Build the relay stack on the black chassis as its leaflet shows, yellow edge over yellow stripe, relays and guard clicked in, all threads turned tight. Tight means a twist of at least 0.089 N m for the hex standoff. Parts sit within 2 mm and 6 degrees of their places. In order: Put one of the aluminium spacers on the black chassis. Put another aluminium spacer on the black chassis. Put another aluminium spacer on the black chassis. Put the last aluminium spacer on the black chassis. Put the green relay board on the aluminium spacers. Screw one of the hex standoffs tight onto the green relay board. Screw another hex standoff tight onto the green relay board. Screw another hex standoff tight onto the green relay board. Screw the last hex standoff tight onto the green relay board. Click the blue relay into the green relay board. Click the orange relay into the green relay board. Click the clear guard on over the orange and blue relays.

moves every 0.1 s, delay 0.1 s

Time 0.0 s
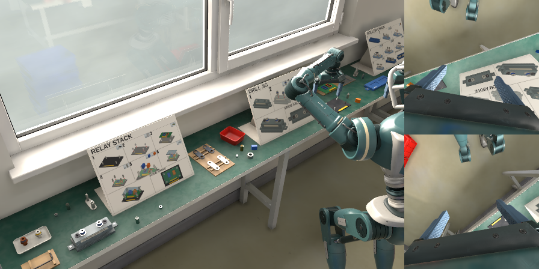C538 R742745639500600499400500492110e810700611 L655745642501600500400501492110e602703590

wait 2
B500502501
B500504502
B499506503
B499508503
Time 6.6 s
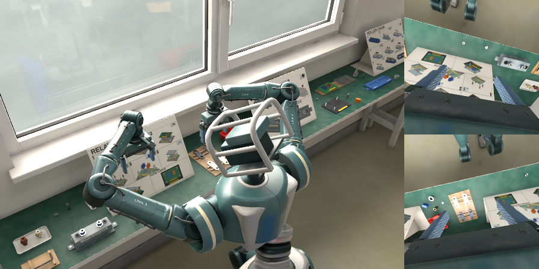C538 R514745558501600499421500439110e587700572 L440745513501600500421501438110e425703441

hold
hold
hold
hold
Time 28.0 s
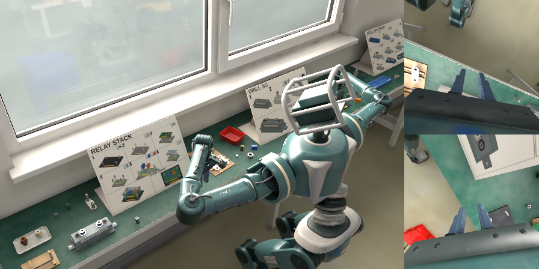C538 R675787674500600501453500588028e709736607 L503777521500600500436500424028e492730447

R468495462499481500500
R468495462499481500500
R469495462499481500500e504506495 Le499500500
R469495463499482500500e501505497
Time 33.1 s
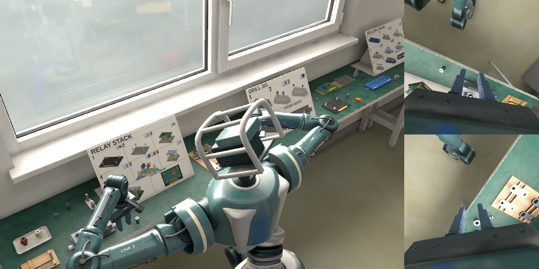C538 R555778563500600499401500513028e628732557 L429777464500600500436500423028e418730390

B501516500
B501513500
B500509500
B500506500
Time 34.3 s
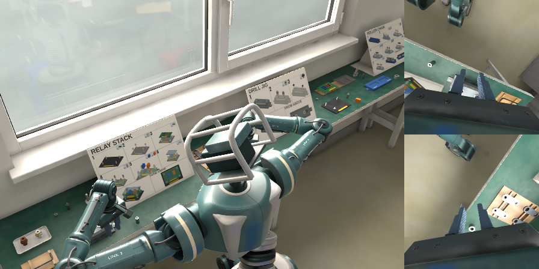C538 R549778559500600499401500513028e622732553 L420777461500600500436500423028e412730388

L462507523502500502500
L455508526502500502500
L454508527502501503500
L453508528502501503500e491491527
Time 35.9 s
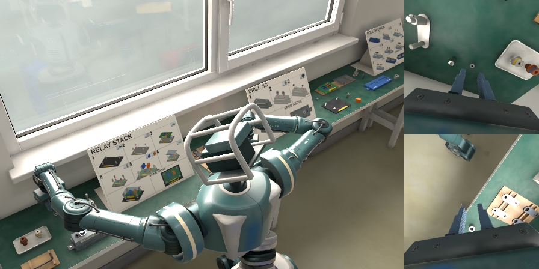C538 R548778559500600499401500513028e622731553 L349793503489599510435500424028e404730441

L497506502
hold
hold
hold
L501505499
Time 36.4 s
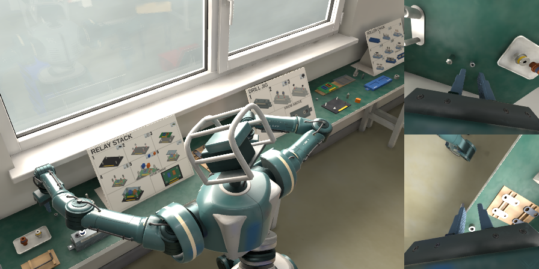C538 R548778559500600499401500513028e622731553 L349795503488599510435500424028e404731442

L502512499
L502520498
L502524498
L501520498
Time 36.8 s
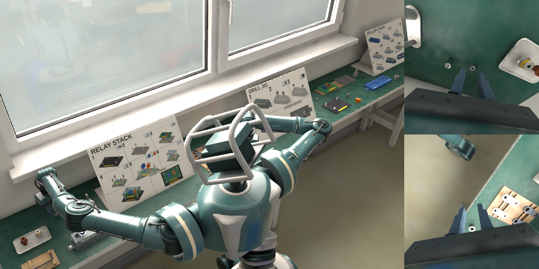C538 R548778559500600499401500513028e622731553 L349800503488599510435500424028e404734441

L500513500
L499506501
hold
L500500500
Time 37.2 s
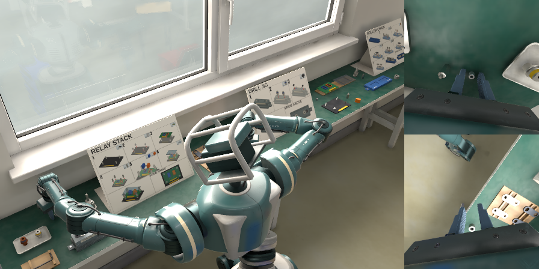C538 R548778559500600499401500513028e622731553 L349805503488599510436500424028e404736442

L501500500500501500479
L500500500
hold
hold
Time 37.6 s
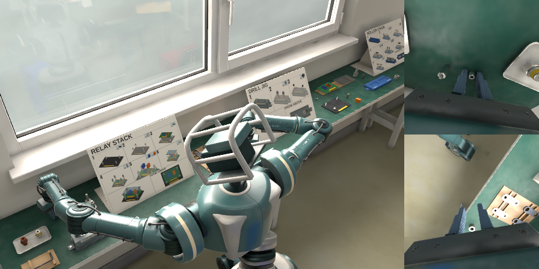C538 R548778559500600499401500513028e622731553 L349805503488599510435500424013e404736442

hold
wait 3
L500496500
L500490500
L500482500
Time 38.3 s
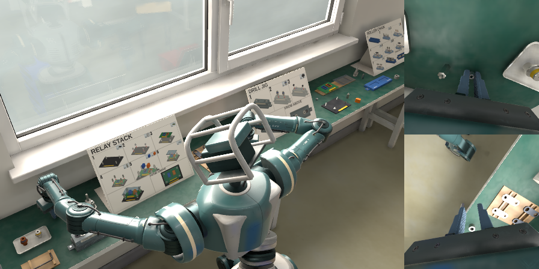C538 R548778559500600499401500513028e622731553 L349804503488599510435500424012e404735442

L502474499e500484494
L515468498500505500500e498478482
L530467497500511499500e497478472
L539474498500515499500
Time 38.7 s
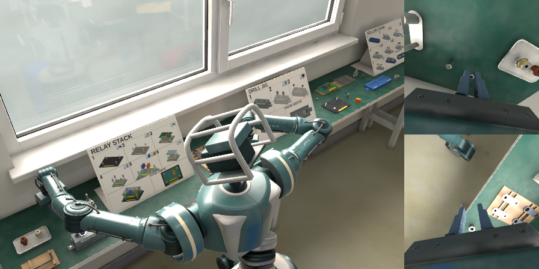C538 R548778559500600499401500513028e622732553 L354793502488599511431500428012e403727434

L543484501500517499500
L544491503499519499500
L544492503499520499500
L543492503500519500500
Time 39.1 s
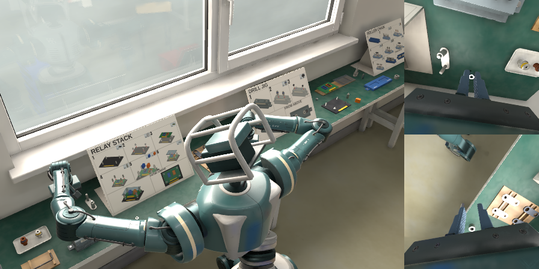C538 R548778559500600499401500513028e622731553 L372786503492599513415500448012e403724426

L543491504500519500500e501493491
L543490505500519499500e501493496
L543489505500519499500e501494499
L542488505500519499500e501495500
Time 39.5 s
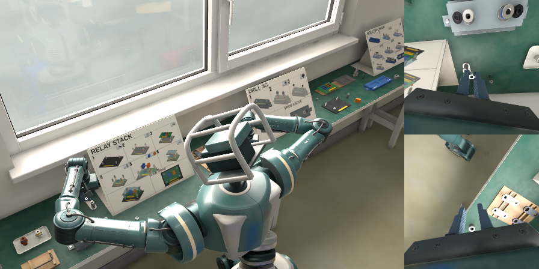C538 R548778559500600499401500513028e622731553 L392781505496599516403500477012e404722423

L543486505500518499500e502492503
L547485507500514500500
L551484508500508500500
L552484510500499499500
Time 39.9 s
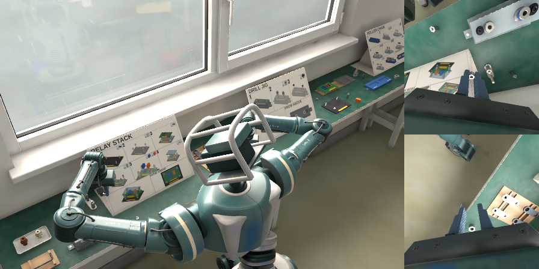C538 R548778559500600499401500513028e622732553 L410776507499599516400500496012e404718425

L548486511500491499500
L540489510500486500500
L530492508500485500500e506485518
L519494505500488499500
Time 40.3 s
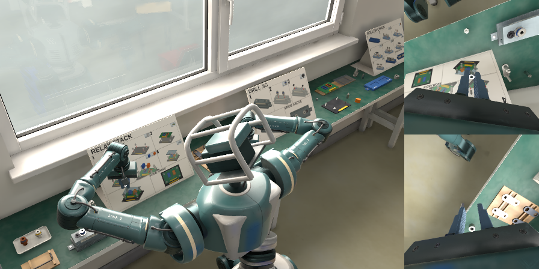C538 R548778559500600499401500513028e622732553 L428770512497599516402499483012e407712433

L511497503500492499500
hold
hold
hold
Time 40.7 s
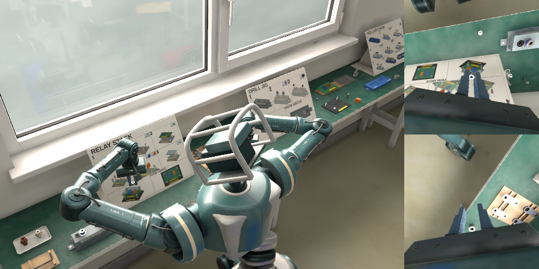C538 R548778559500600499401500513028e622732553 L432769513496599515404500473012e407711435

L500500500
B500498500
B500497500
B500495500
B500494500
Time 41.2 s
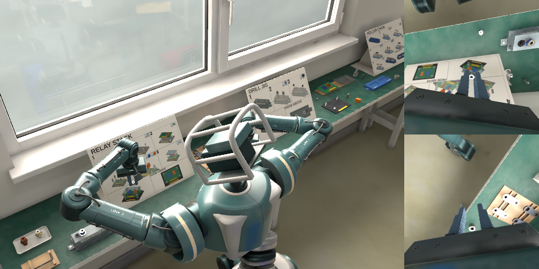C538 R549778559500600499401500513028e623732553 L433769513496599515404500473012e408711436

B500493500
B500491500
B499490500
B499488500
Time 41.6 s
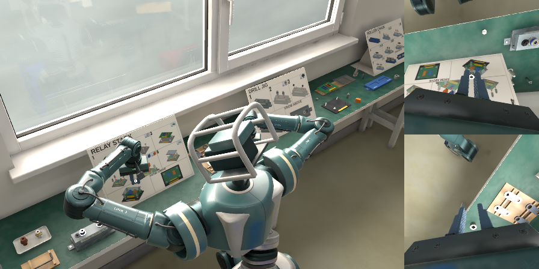C538 R552778562500600499401500513028e626732556 L436769515496599515404500473012e411711438

B499487500
B500485500
B500484500
B500482499
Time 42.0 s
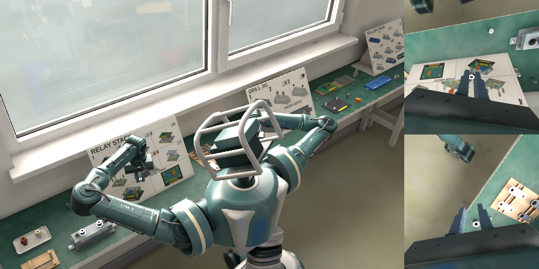C538 R557778565500600499401500513028e631732559 L440769519496599515404500473012e416711442

B499481499
B499480500
B499479500
B499477500
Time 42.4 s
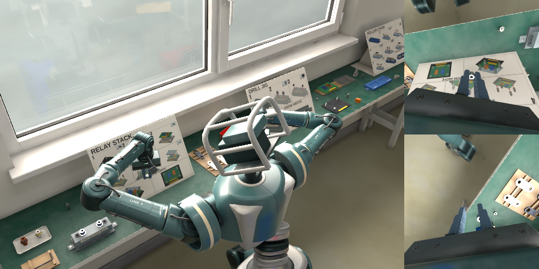C538 R563778570500600499401500513028e638732564 L447769524496599515404500473012e423711447

B499475500
B500474500
B500474500
B499473500
